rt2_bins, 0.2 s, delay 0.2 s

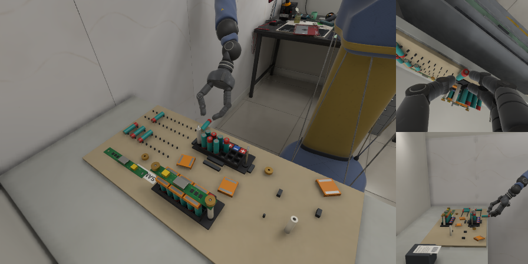R 579 -584 53, 76 -1 -66, -25 92 -30, 27, tips 0 -25 177, 15 24 178, -15 24 178. Base. Camera 1147 -312 529, -64 -37 -67, -46 88 -5

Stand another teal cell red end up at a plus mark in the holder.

0 126 128 125 145 108 116 209 128 128 128 128 128 128 128 128 128 128 128 128
